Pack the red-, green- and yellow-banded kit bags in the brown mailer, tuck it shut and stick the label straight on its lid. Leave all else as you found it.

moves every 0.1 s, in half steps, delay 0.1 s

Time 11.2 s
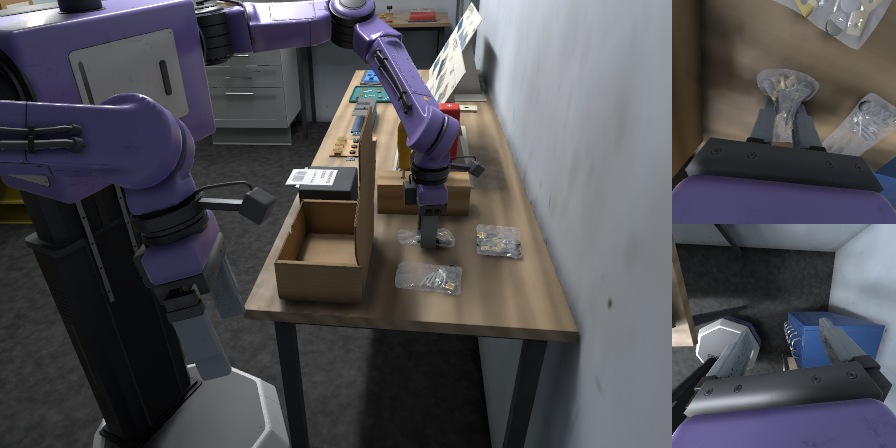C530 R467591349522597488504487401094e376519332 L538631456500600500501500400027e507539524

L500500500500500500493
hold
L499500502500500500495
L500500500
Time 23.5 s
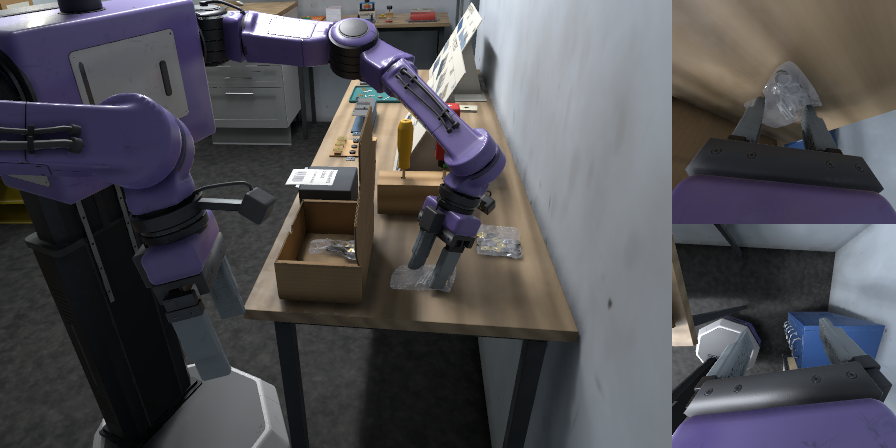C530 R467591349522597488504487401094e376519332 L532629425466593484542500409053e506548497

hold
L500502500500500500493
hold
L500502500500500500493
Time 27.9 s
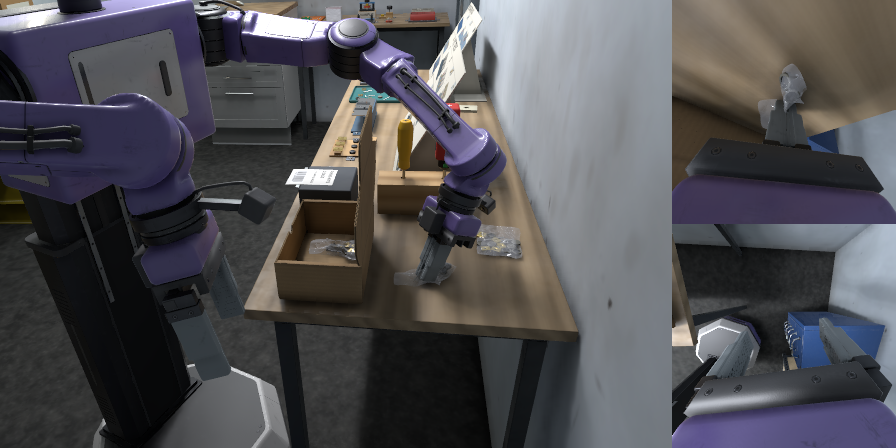C530 R467591349522597488504487401094e376519332 L533629425466593484542500409004e506548497

L509400459495500493500
L496396423491500488500
L484400391487500486500
L475404382486502483500
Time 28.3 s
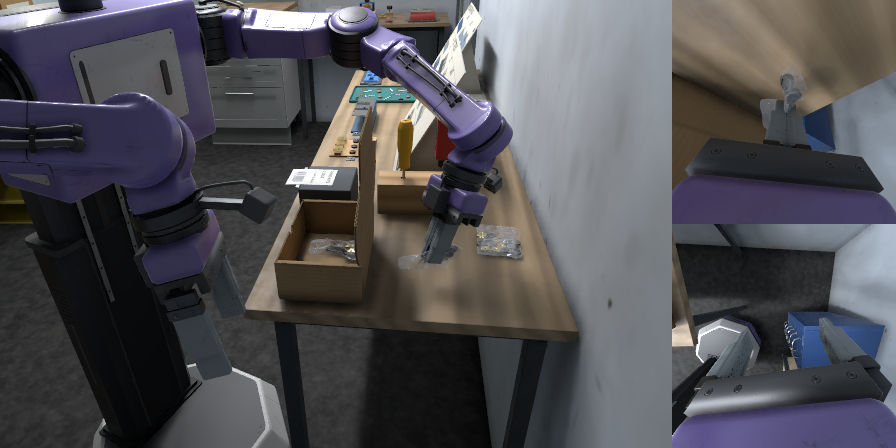C530 R467591349522597488504487401094e376519332 L534616419469593482542497409004e507541497

L466406383486504479500
L456406389487506477500e481452451
L443406400489510474500
L429408409492514473500
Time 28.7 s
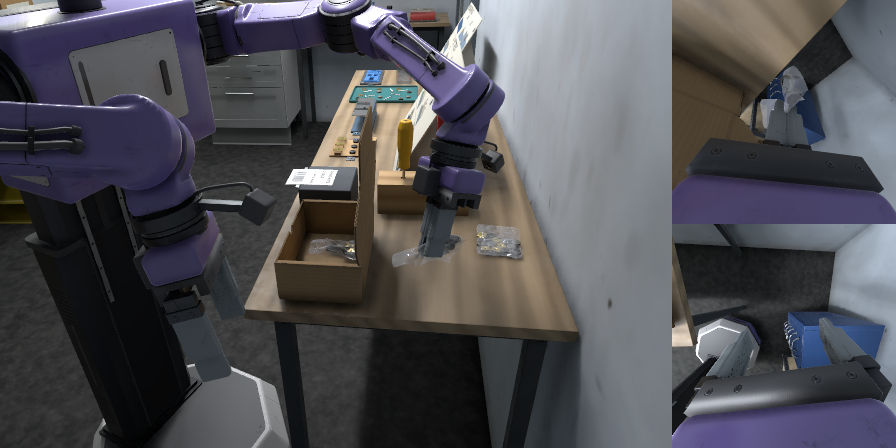C530 R467591349522597488504487401094e376519332 L529601401478595476540486409004e504533487

L413412425494520469500
L397418442498526467500
L384430471501534464500e472426489
L373444499507540463500e472428501
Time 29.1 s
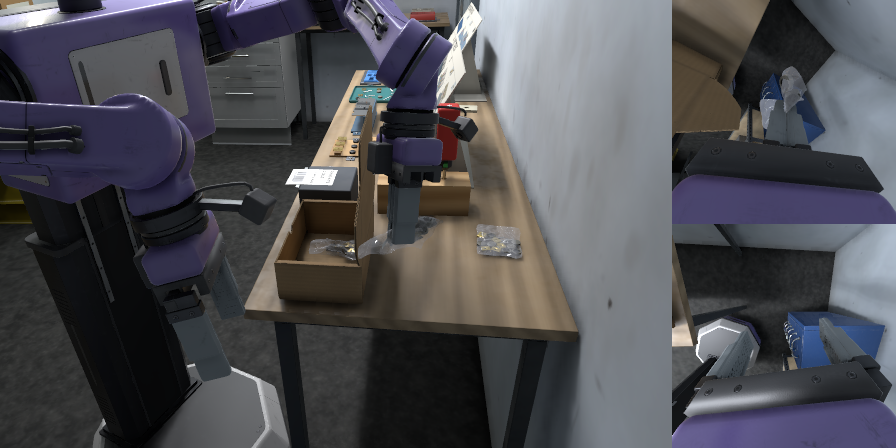C530 R467591349522597488504487401094e376519332 L514584385494596473526475407004e499521481

L372464535511550463500e478434515
L377484563517558464500e480438523
L393512592521566466500e490452535
L412534612526572469500e499468543
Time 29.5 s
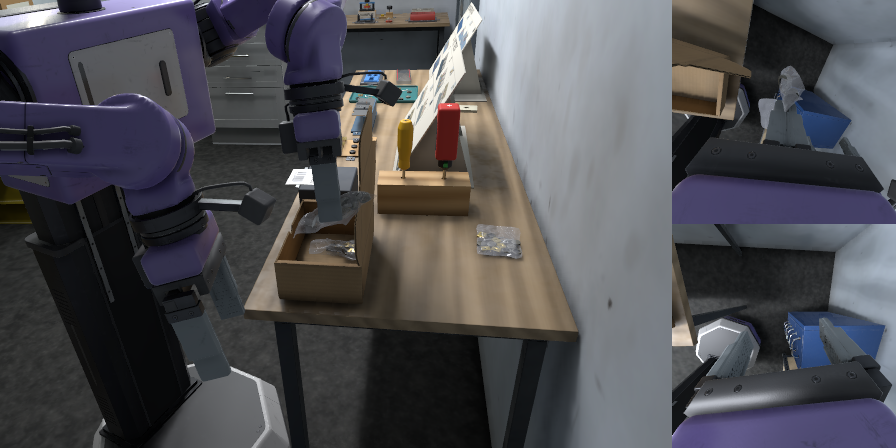C530 R467591349522597488504487401094e376519332 L495576386508597477498477403004e495509483

L442554628530574471500e513488551
L470568634530574473500e520504554
L503580633531572476500e528520561
L525586630532570479500e532534563
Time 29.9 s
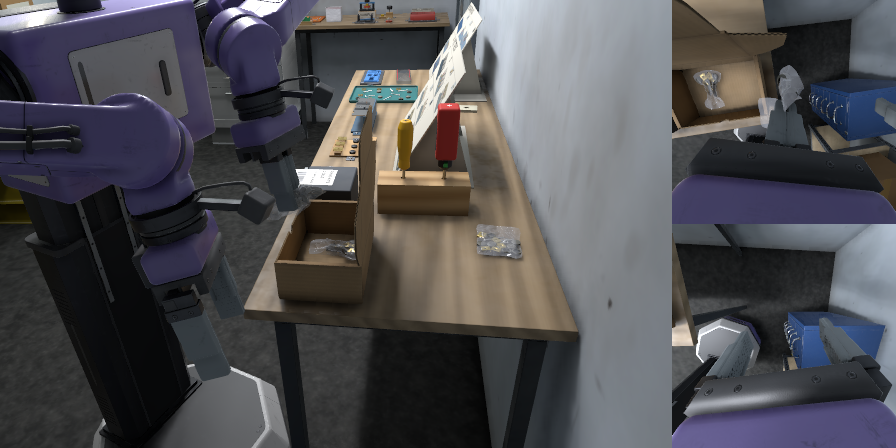C530 R467591349522597488504487401094e376519332 L480584408521597486450498413004e496505491

L545590622531568480500e535546569
L554586609529560484500e532548567
L541562575520542488500e520536547
Le510518524
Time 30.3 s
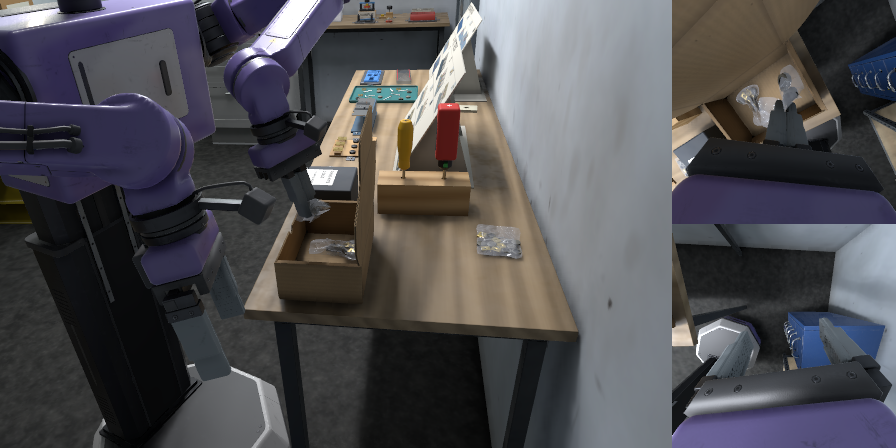C530 R467591349522597488504487401094e376519332 L485597427528596492423517438004e502512503

L504508509504506497500
hold
hold
L502498501
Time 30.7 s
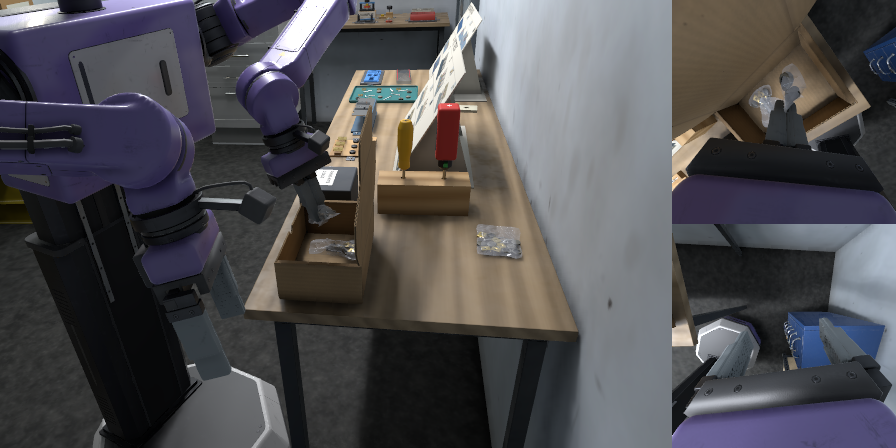C530 R467591349522597488504487401094e376519332 L489603434530595495417524450004e503514506

hold
hold
hold
hold
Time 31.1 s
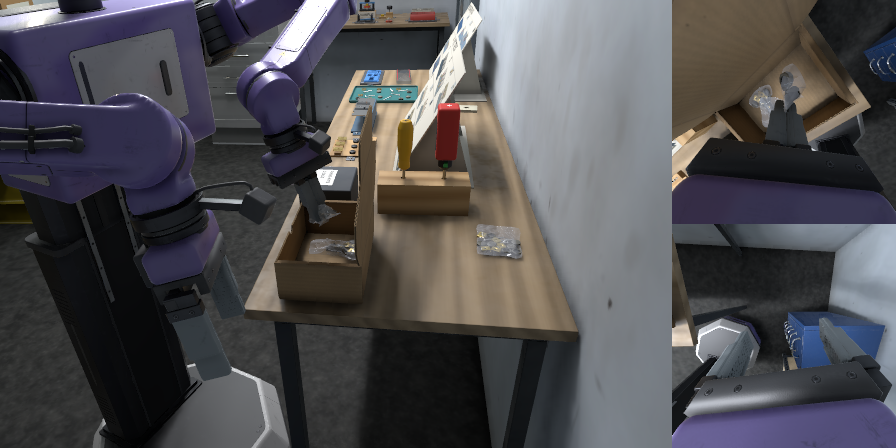C530 R467591349522597488504487401094e376519332 L489603434530595495417524450004e503514506

hold
hold
hold
hold
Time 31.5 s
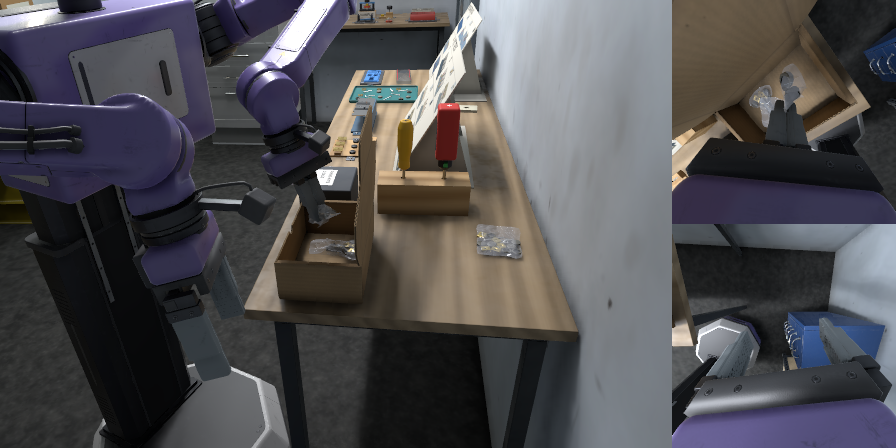C530 R467591349522597488504487401094e376519332 L489603434530595495417524450004e503514506

hold
hold
hold
hold
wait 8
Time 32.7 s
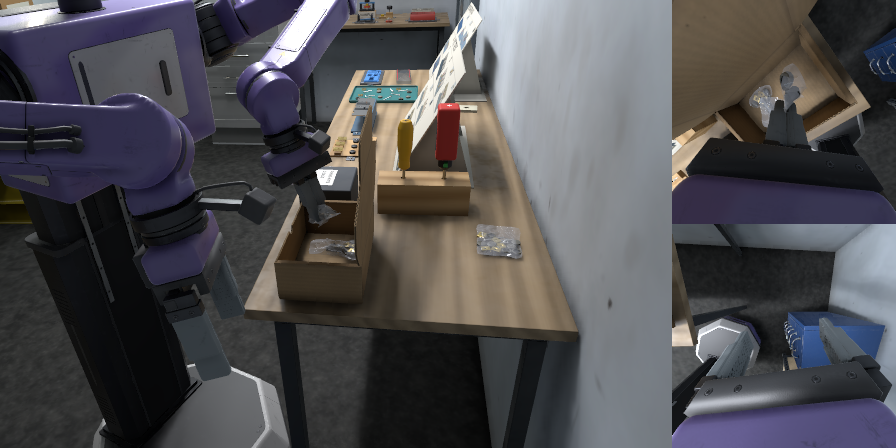C530 R467591349522597488504487401094e376519332 L489603434530595495417524450004e503514506

hold
hold
hold
hold
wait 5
